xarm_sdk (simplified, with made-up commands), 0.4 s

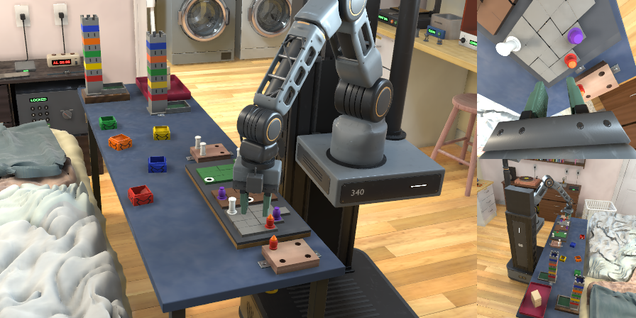R 296 -352 84, 0 0 -100, 42 91 0, 35. Base. Camera 1347 -699 707, -87 25 -42, 27 96 3
arm.set_servo_cartesian([296.1, -351.6, 84.4, -179.8, -0.1, 155.3])
arm.set_gripper_position(316)
base.move(0.0, 0.0, 0.0)

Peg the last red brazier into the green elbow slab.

arm.set_servo_cartesian([359.9, -331.6, 66.4, -180.0, 0.0, 155.3])
